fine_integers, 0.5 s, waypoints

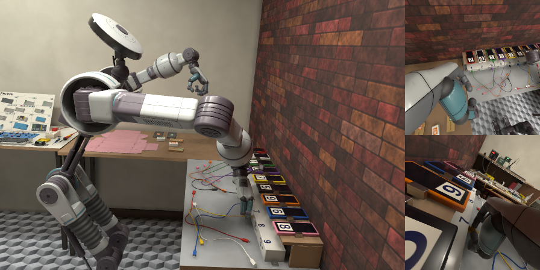R 692 -217 21, 7 -15 -99, -9 -99 14, 2, tips 22 43 133, 27 73 136, 9 56 78. L 453 484 419, -34 -48 -81, -91 -6 42, 9, tips 24 -37 133, 26 -80 135, 9 -54 93. Base. Camera 435 -1366 707, 4 96 -28, 100 -2 6
69167,-21690,2117,29900,-1282,1184,155,2242,4261,13306,2661,7295,13642,859,5617,7815,45337,48354,41919,19197,-16178,687,946,2418,-3703,13322,2601,-7969,13493,867,-5409,9260,0,0,0

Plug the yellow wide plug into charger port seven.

69212,-21692,2087,29934,-1352,1114,0,2645,5661,12706,2961,5894,12843,862,5620,7807,45391,48308,41907,19217,-16206,690,974,2443,-3746,13309,2534,-8025,13474,867,-5413,9276,-19,23,-2
